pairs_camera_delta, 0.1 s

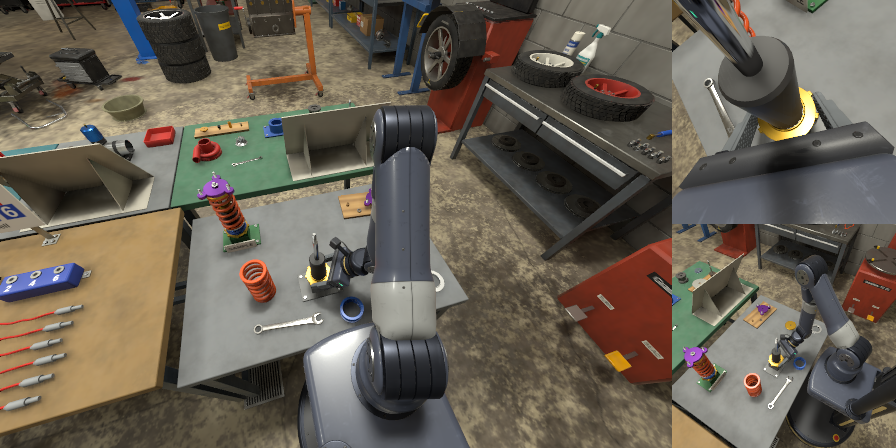R -53 156 793, -72 29 62, 20 -77 60, 81. Base. Head -16 52. Camera 801, 0 -62 -79

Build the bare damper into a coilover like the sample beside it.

position x=-3 y=+1 z=-1 rotation rx=-0.5 ry=+8.9 rz=+12.1 grip=-9 | base forward=+0 left=+0 turn_left=+0.0
